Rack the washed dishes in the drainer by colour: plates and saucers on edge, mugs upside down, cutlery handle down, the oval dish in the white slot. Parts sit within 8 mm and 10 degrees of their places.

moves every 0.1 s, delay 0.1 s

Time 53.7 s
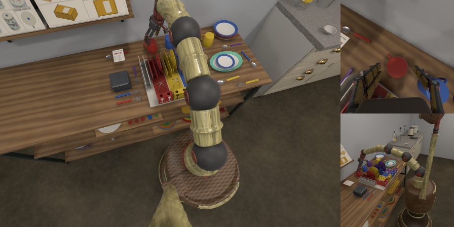C567 R465682479468591525562500579094e513588364

R498520499501502500500
R496516501501502500500
R495514502
R495514502
R497509501
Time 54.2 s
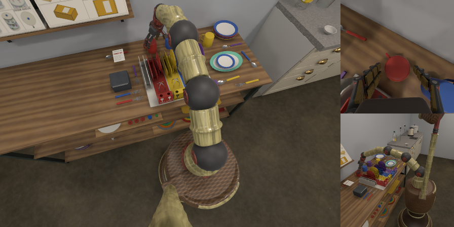C567 R464692480469591526564499577094e512593366

hold
hold
hold
hold
hold
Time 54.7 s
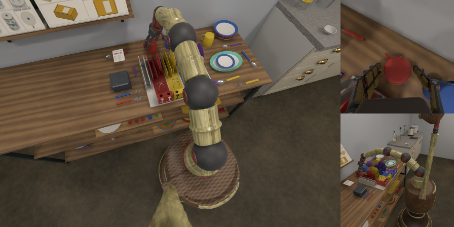C567 R463693480469591527564499577094e511593366

R500498499500500500460
R500498499500500500460
R500498499500500500460
hold
R501498499500500500460
R501498498500500500460
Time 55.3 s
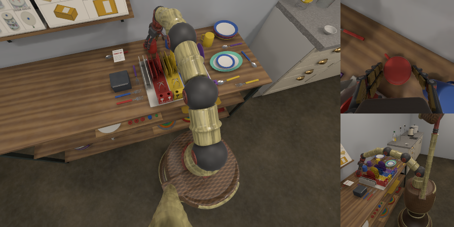C567 R463693480469591526564499577078e511594366

R501498498501500500460
R500498498501500500490
R500498499500500500490
R500498499500500500490
R501490498500499500500
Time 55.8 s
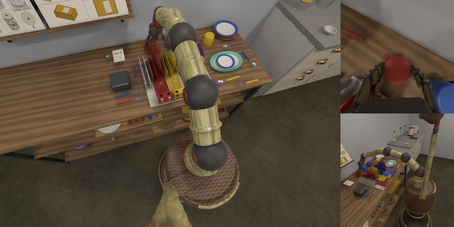C567 R463693480469591527564499577073e511594366

R502476496501497500500
R503461489500493499500
R505451479500487498500
R507450471499483498500
R507450469499481498500
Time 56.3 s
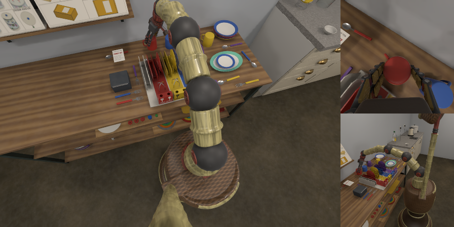C567 R464681476468592524556498583073e513585362

R507452469498480498500
R507453470499480498500
R508454468499480499500
R509456466499480499500
R509459464499480499500
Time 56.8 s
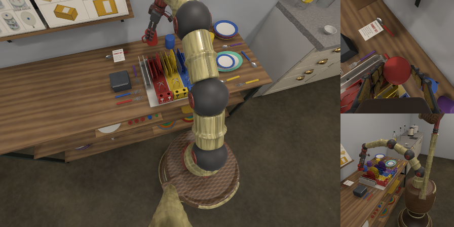C567 R468658461464593512525497597073e517569353

R509463461499480499500
R509468459500480499500
R510472456500480500500
R511478454499480499500
R512483453499480499500
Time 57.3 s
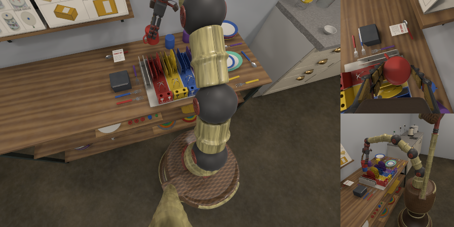C567 R473640440463593499487496599073e522553339

R512489453500480499500
R512494452500480500500
R511499452499480499500
R511503453499480499500
R510509455499480499500
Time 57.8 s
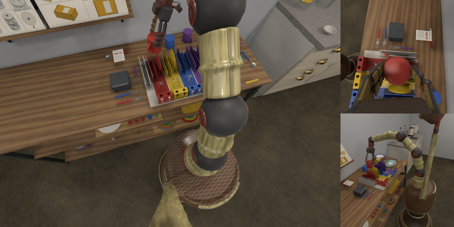C566 R479637417467593487454496589073e524544326

R510513456499480499500
R509521460498480499500
R507527465498480500500
R504534472498480500500
R503538479498480500500
